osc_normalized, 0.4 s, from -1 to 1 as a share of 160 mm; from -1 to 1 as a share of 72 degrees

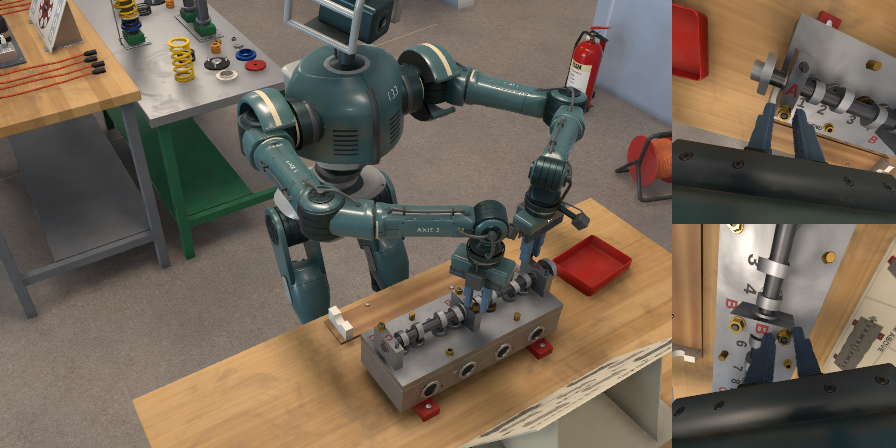R 544 -9 178, 0 0 -100, 87 49 0, 22. L 489 179 179, -1 0 -100, 14 -99 0, 22. Base. Camera 1218 -696 1162, -67 37 -64, 50 87 -2

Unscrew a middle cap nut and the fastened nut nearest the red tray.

[0.000, 0.001, 0.002, -0.001, 0.000, -0.640, 0.60, -0.001, 0.001, -0.002, -0.003, -0.004, -0.640, 0.60, 0.000, 0.000, 0.000]
